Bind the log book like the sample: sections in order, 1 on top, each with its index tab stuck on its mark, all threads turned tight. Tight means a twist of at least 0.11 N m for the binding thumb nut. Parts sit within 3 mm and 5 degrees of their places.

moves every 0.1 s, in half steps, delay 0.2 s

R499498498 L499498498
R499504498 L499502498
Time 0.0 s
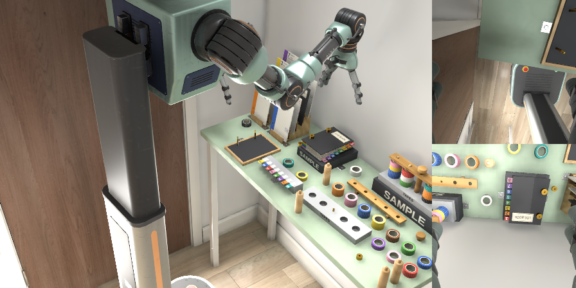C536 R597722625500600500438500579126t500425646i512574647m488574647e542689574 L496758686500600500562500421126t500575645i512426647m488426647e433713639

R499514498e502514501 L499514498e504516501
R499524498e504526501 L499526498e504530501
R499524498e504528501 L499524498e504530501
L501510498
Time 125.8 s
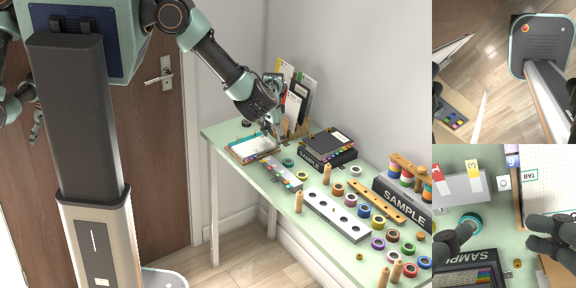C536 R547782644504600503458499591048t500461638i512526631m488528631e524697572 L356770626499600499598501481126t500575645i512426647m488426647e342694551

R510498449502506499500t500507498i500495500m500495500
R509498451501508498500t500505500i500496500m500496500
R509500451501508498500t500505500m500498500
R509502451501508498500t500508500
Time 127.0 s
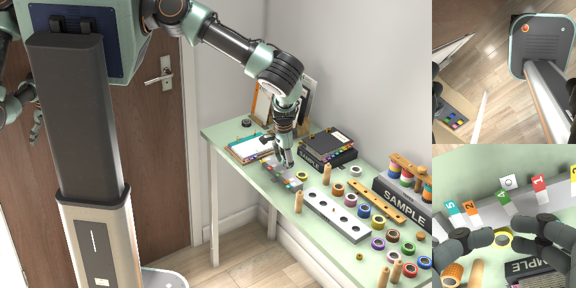C536 R554785611507600505474497596013t500483629i512513630m488513630e539668557 L356770626499600499598501481126t500575645i512426647m488426647e342694551

R509508453502506499500i500501501m500501501
R508508456502506499500
R506514464501506498500
R504520476
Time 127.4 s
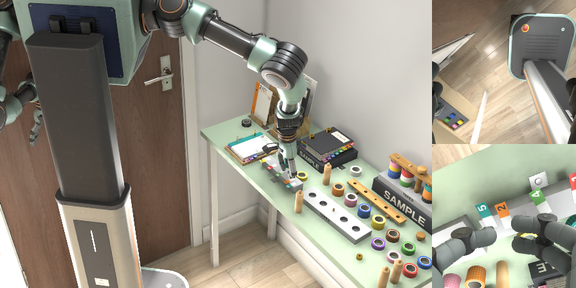C536 R557787601508599506478496598013t500484630i512515630m488515630e541662556 L356770626499600499598501481126t500575645i512426647m488426647e342694551

R501522488500502500500
R499522496
R496518499
R498512501
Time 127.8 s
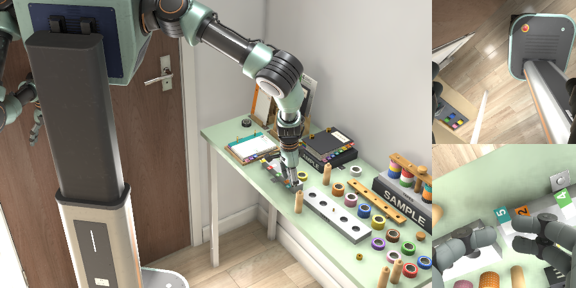C536 R558791596509599506481496598013t500484630i512515631m488515631e538666552 L356770626499600499598501481126t500575645i512426647m488426647e342694551

R498504501
hold
hold
hold
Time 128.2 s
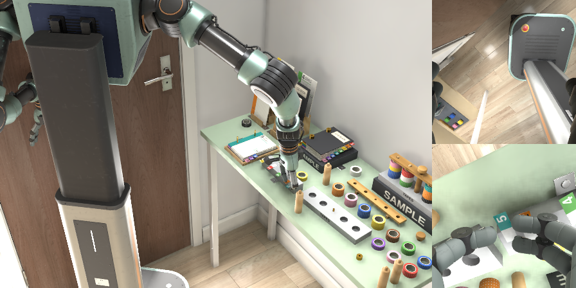C536 R558794596509599506481496598013t500484630i512515631m488515631e534671550 L356770626499600499598501481126t500575645i512426647m488426647e342694551

R500506500
R500514500
R498516499
R500514500
hold
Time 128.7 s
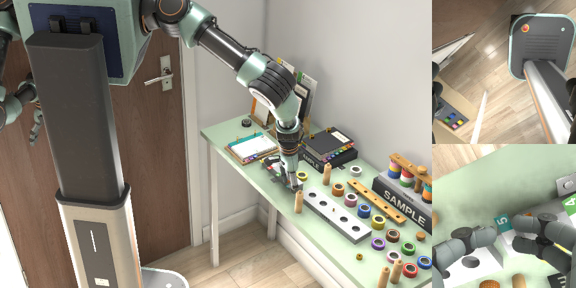C536 R558795596509599506481496598013t500484630i512515631m488515631e533674550 L356770626499600499598501481126t500575645i512426647m488426647e342694551

R498502499
R498500499498500499500
hold
hold
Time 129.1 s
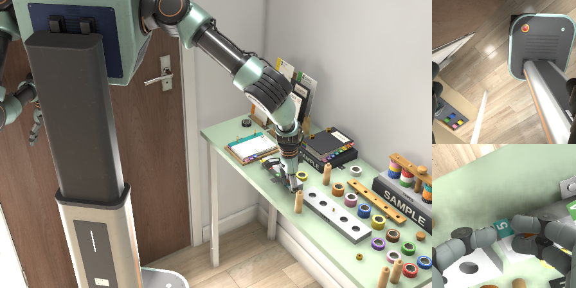C536 R558797596509599506481496598013t500484630i512515631m488514630e531676549 L356770626499600499598501481126t500575645i512426647m488426647e342694551

Rm500501502
Rt500505499i500496500m500497501
Ri500495500m500496501
Rt500505500i500495500m500496501
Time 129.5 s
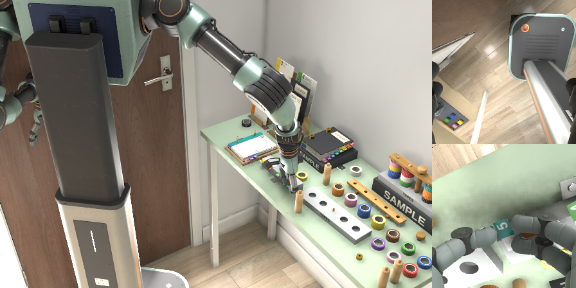C536 R558797596509599505481497598013t500484630i512515631m488514630e531676550 L356770626499600499598501481126t500575645i512426647m488426647e342694551

Rt500499500i500495500m500496501
Ri500499500m500496501
Rm500496501
Ri500501500m500496501
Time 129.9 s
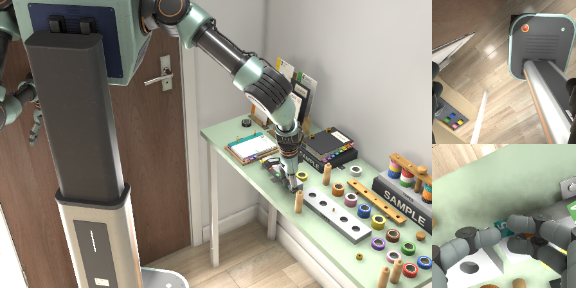C536 R558797596509599505481497598005t500488630i512511631m488509630e531676550 L356770626499600499598501481126t500575645i512426647m488426647e342694551

Rt500502499i500498499m500501500
Rt500504498i500496498m500500499
hold
Rm500499500
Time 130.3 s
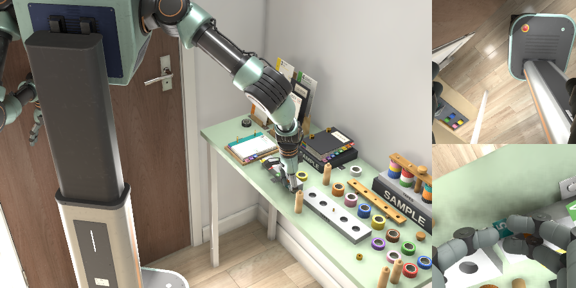C536 R558797596509599505481497598004t500487629i512510631m488506630e531676550 L356770626499600499598501481126t500575645i512426647m488426647e342694551

R500490500
R497480503500498500500
R490476520500484500500t500502499
R481478538500470500500
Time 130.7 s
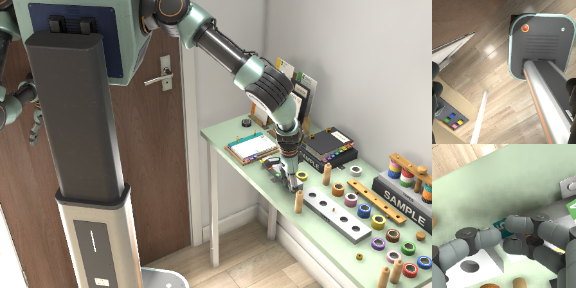C536 R558796596509599505481497598001t500489629i512509630m488505629e531676550 L356770626499600499598501481126t500575645i512426647m488426647e342694551

R475484555500456500500
R469490568500446500500
R469496570500442500500
R468496572500440500500
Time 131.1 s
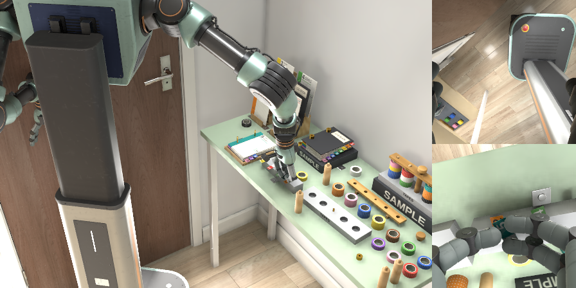C536 R554793605507599507457497590001t500489629i512509630m488505629e534673551 L356770626499600499598501481126t500575645i512426647m488426647e342694551

R469496570500442500500
R468496572500442500500
R466496572500442500500
R469494570500442500500
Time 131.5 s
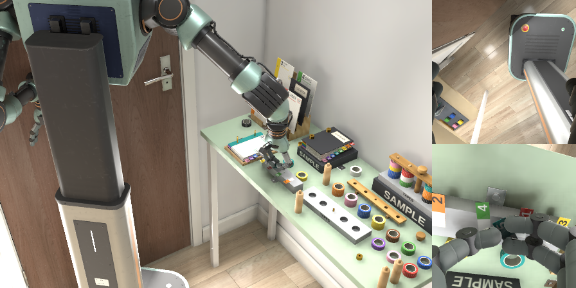C536 R547792620504599509423497564001t500489629i512509630m488505629e530683554 L356770626499600499598501481126t500575645i512426647m488426647e342694551

R469494570500442500500
R469496570500442500500
R470498566500444500500
R473500561500450500500
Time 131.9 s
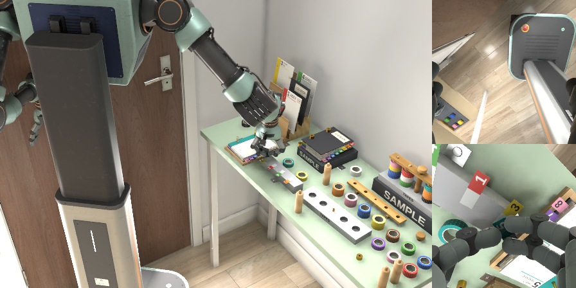C536 R541791635499599510404497526001t500489629i512509630m488505629e524694561 L356770626499600499598501481126t500575645i512426647m488426647e342694551

R483516539500468500500
R491530518500484500500
R495524503500494500500
R498508501
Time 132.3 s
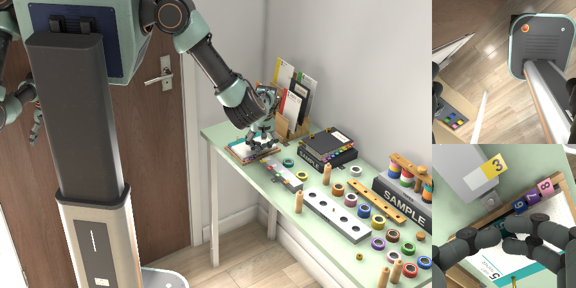C536 R536794646496600509400496496001t500489629i512509630m488505629e517703570 L356770627499600499598501481126t500575645i512426647m488426647e342694551

hold
hold
R499504498499494498500
R499512498497490497500
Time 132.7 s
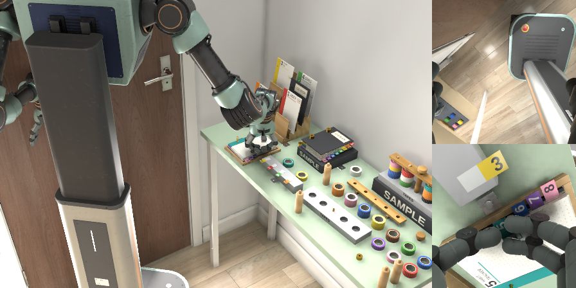C536 R536796646496599509400496495001t500489629i512509630m488505629e515705573 L356770626499600499598501481126t500575645i512426647m488426647e342694551

R498514499497492497500
R498512501
R498508499
hold
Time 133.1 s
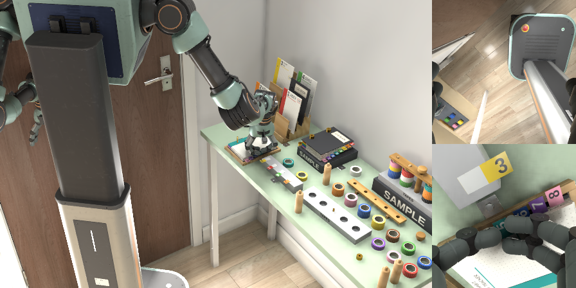C536 R536799646497600507401498489001t500489629i512509630m488505629e513706574 L356770626499600499598501481126t500575645i512426647m488426647e342694551

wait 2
Rt500501500i500499500m500502501
Rt500495501i500506501m500509502
Rt500488502i500512501m500512502
Rt500485503i500515501m500517502
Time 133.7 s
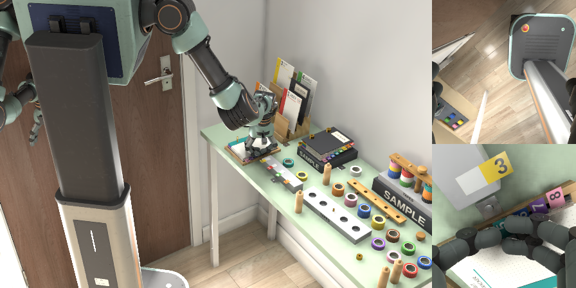C536 R536799646497600507401498489001t500489629i512508630m488505629e513707575 L356770626499600499598501481126t500575645i512426647m488426647e342694551

Rt500488502i500513501m500519502
Ri500508500m500518502
Ri500506500m500515502
Rt500499499m500511502
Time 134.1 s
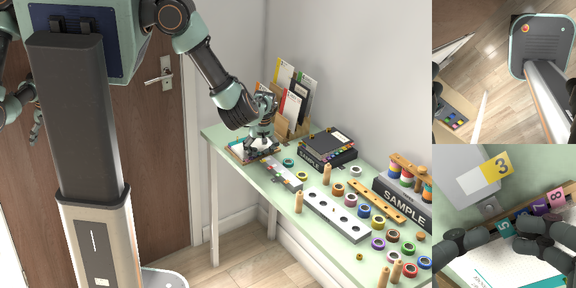C536 R536799646497600507401498489026t500476631i512521630m488517629e513707575 L356770626499600499598501481126t500575645i512426647m488426647e342694551

Ri500504500m500508502
Rt500500499
R496494499m500504503
R496482501
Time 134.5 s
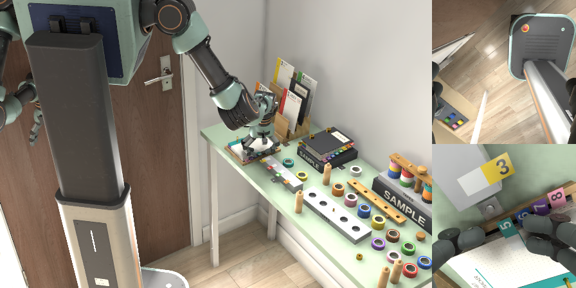C536 R536799646497600507401498489036t500473630i512525630m488529629e513707575 L356770626499600499598501481126t500575645i512426647m488426647e342694551

R498472501i500501501m500501503
R500468500i500499500m500495500
R499474498i500498500m500493499
R498486499i500498500
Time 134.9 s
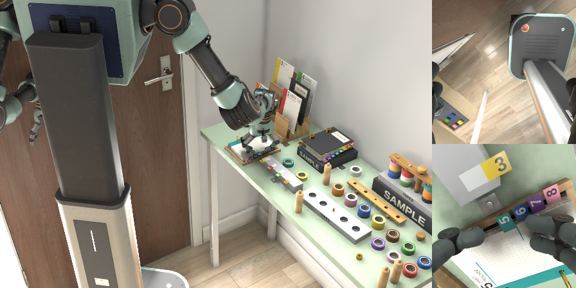C536 R536796646497600507401498489039t500473630i512527630m488532632e514706573 L356770626499600499598501481126t500575645i512426647m488426647e342694551

R498496499
hold
hold
R503488505505504497500t500492502i500509504m500509504
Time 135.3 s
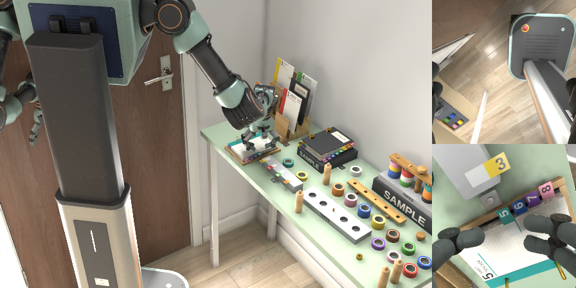C536 R536793646497600507401498490035t500473630i512525630m488526631e516704572 L356770626499600499598501481126t500575645i512426647m488426647e342694551

R509478511512510493500t500489508i500518515m500517515
R518464519522516489500t500478515i500523515m500523515
R522454525528522487500t500473513i500523511m500523510
R523446529531524484500t500470508i500525504m500525504
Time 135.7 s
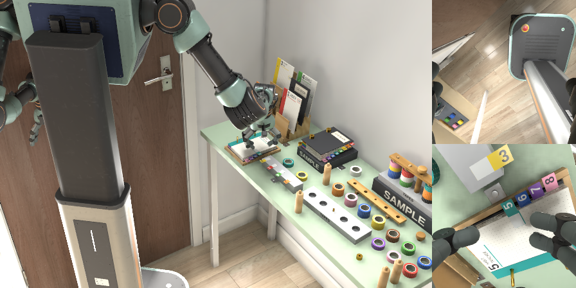C536 R537790648501599513400502494054t500466635i512537640m488537640e517703570 L356770627499600499598501481126t500575645i512426647m488426647e342694551

R523446531531524484500m500519501
R525446532531524484500i500513500
R525448532531526484500
R523448531533526484500
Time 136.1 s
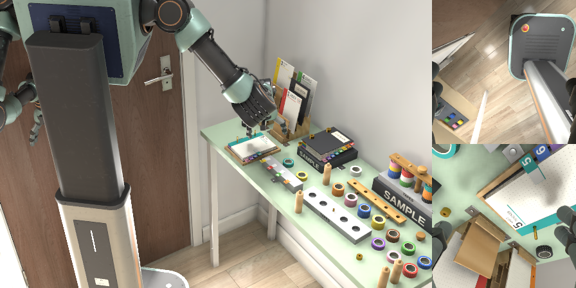C536 R543779655516593533402512513113t500434646i512564647m488564647e523695563 L356770626499600499598501481126t500575645i512426647m488426647e342694551

R522446533533524484500
R524446533534524482500
R524446533532526482500
R523448531531526484500
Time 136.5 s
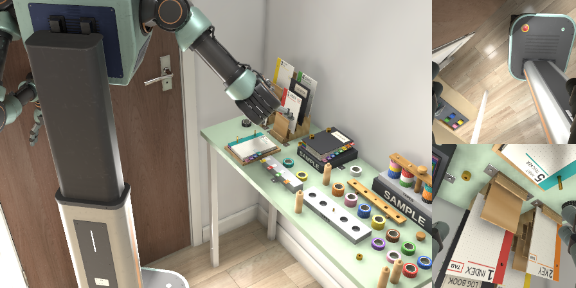C536 R549768662534580550408517534117t500432646i512567647m488567647e525691559 L356770626499600499598501481126t500575645i512426647m488426647e342694551

R524448533533526484500
R524446535534526482500
R524446535534526482500
R524446533532526482500
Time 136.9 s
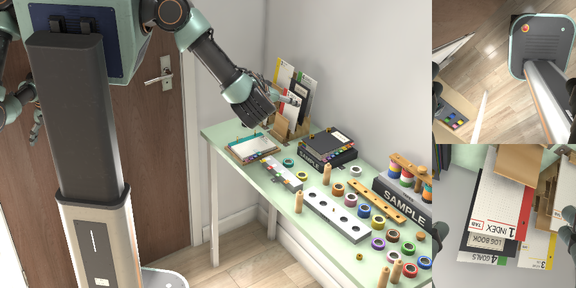C536 R555756669552562558418517555117t500432646i512567647m488567647e522694559 L356770626499600499598501481126t500575645i512426647m488426647e342694551

R524450533531524484500
R524448533532524482500
R528450535532526482500
R533460538531524484500
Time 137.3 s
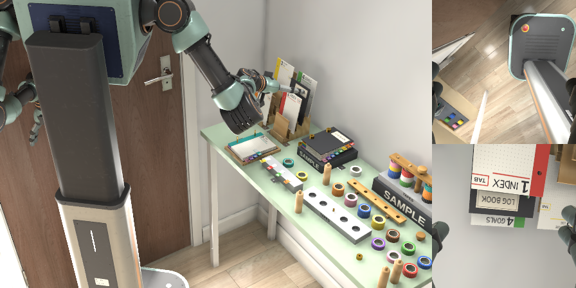C536 R561745676569541559432511572117t500432646i512567647m488567647e515702564 L356770626499600499598501481126t500575645i512426647m488426647e342694551

R538476542529522485500
R547504542520514489500
R550532538510506494500
R549546532
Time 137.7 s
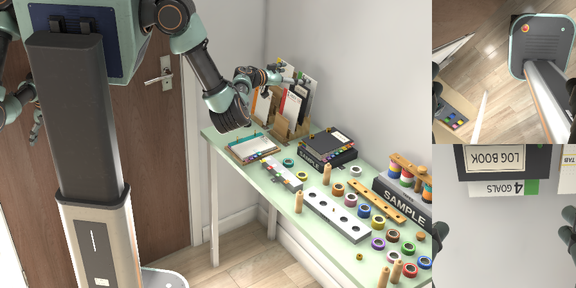C536 R569738685583520553446501584117t500432646i512567647m488567647e507710575 L356770626499600499598501481126t500575645i512426647m488426647e342694551

R541544524
R531532517
R518522511
R507510504
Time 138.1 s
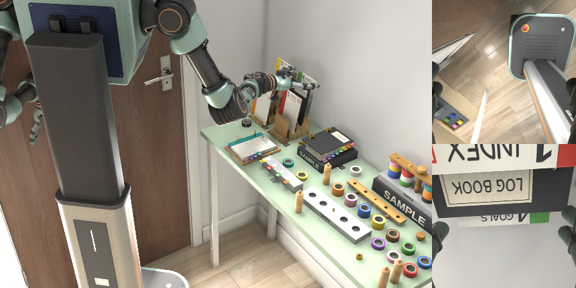C536 R579747691584517552447500585117t500432646i512567647m488567647e506712588 L356770627499600499598501481126t500575645i512426647m488426647e342694551

hold
hold
hold
hold
hold
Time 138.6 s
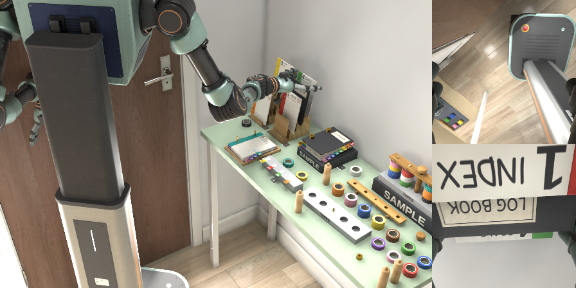C536 R581749692583518552447500585117t500432646i512567647m488567647e506712592 L356770627499600499598501481126t500575645i512426647m488426647e342694551

R499496498
hold
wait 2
R498496499500502500500t500509500i500492500m500492500
Rt500513500i500489500m500489500
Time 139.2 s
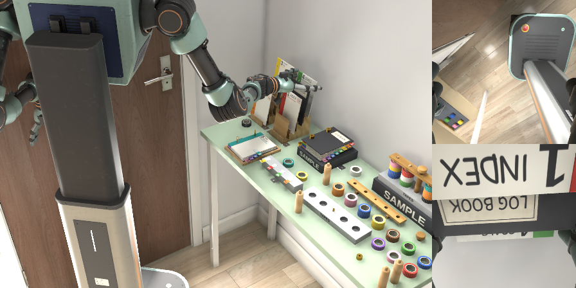C536 R581749692583518552447500585117t500432646i512567647m488567647e506712591 L356770627499600499598501481126t500575645i512426647m488426647e342694551

R498498499501500498500i500489500m500489500
R498498499t500499500i500501500m500501500
Rt500503501i500499501m500498501
Rt500509502i500494502m500494502
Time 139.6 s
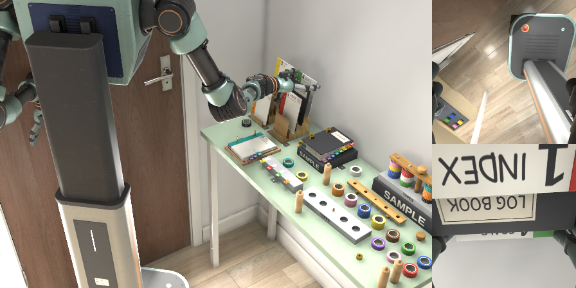C536 R581749692584517552448500585102t500441645i512559647m488559647e506712591 L356770627499600499598501481126t500575645i512426647m488426647e342694551

Rt500514501i500489501m500489501
Rt500513501i500489501m500489501
Rt500513501m500489501
R498494499
R500474500
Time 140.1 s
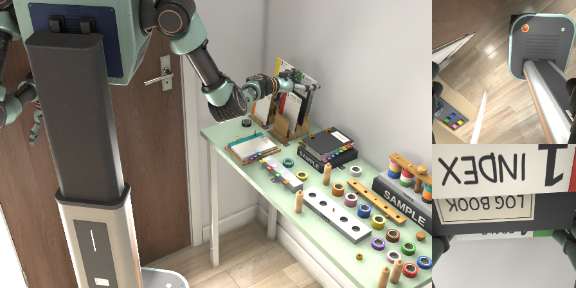C536 R580749692584517552448500585100t500441646i512559647m488558647e505712592 L356770627499600499598501481126t500575645i512426647m488426647e342694551

R504448501
R508420502
R511398505
R512388508
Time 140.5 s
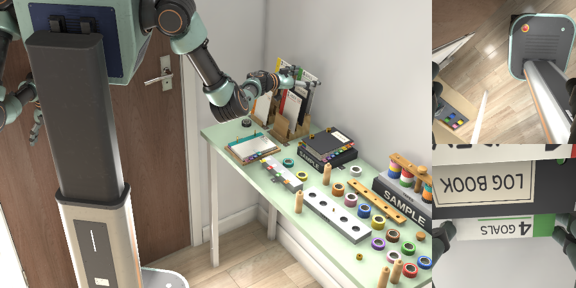C536 R581744692584517552447500585100t500441646i512558647m488558647e507711590 L356770627499600499598501481126t500575645i512426647m488426647e342694551

R512388508499502502500
R504398501492502512500
R489412493485500525500
R473444484478500535500
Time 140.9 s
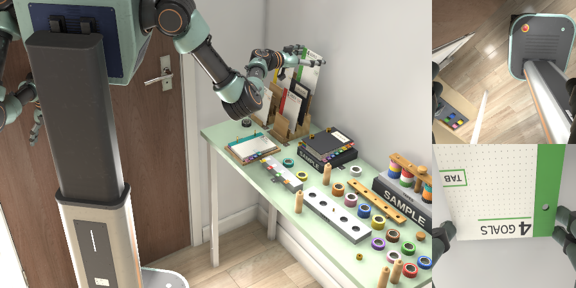C536 R584722694584518551448500585100t500441646i512558647m488558647e517705586 L356770626499600499598501481126t500575645i512426647m488426647e342694551

R461474477474500543500
R450522470473500547500
R445564466473500547500
R444596462473500547500
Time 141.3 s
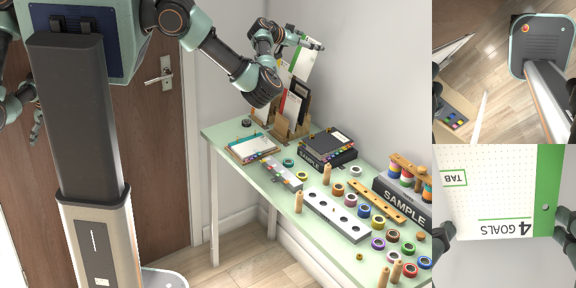C536 R579710691577544547448500585100t500441646i512558647m488558647e531693585 L356770626499600499598501481126t500575645i512426647m488426647e342694551

R444608462473500547500
R441618459473502547500
R441616459473502545500
R441616459473500545500
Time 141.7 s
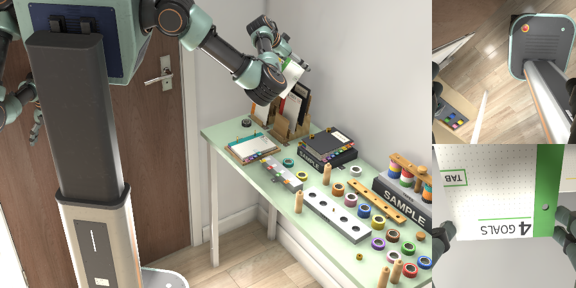C536 R567729683556575535448500585100t500441646i512558647m488558647e531692584 L356770627499600499598501481126t500575645i512426647m488426647e342694551

R443614460473500545500
R444612462475500545500
R444616462473500545500
R449608466477500539500
